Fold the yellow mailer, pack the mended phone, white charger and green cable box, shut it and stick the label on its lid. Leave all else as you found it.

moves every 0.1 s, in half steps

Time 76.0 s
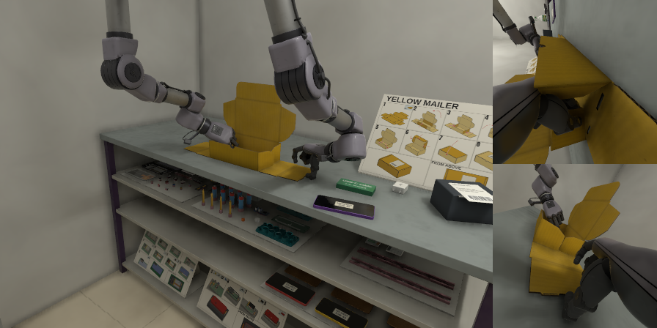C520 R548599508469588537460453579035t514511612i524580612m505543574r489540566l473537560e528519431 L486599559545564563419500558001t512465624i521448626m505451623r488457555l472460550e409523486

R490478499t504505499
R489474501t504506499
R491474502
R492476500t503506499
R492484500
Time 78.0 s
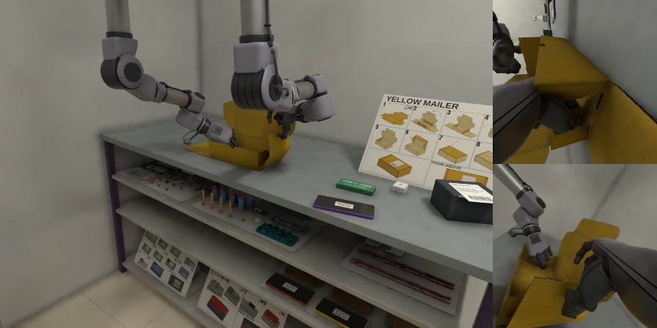C520 R526570525468585543462447576032t516515611i524580612m505543574r489540566l473537560e505523425 L486599559545564562419500558001t512464624i521447626m505451624r488457555l472460550e409523486

R577518435499502489500
R576518437498498487500
R571520439498492479500
R562522443496488472500t500499500
R553524446494486469500
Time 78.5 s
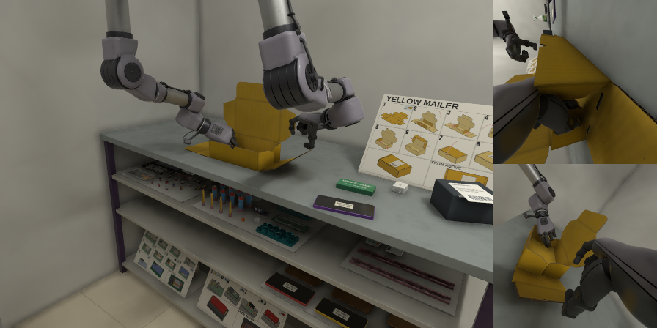C520 R546575509481590540451456575032t515514612i524580612m505543574r489540566l473537560e521518414 L486599559545564563419500558001t512465624i521447626m505451623r488457555l472460550e409523486

R545522452496486472500
R528514468497492480500
R508506486
hold
hold
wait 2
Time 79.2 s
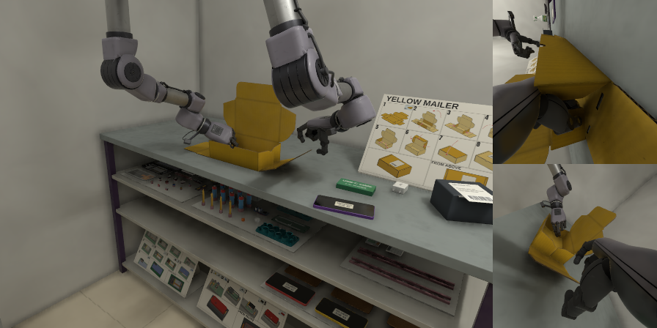C520 R553578504492592538441465573033t515513612i524580612m505543574r489540566l473537560e524517411 L486599559545564563419500558001t512465624i521447626m505451623r488457555l472460550e409523486

R497502497
hold
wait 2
L496530484 B500501500
L501530482 B500504500
L507530477 B500507500
